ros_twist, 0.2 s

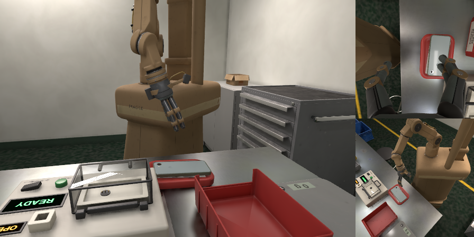R 263 239 132, -23 25 -94, 66 75 4, 90, tips 0 -53 122, 10 52 123, -10 52 123. Camera 784 589 308, -81 -52 -26, -54 84 0

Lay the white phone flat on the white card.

finished: true
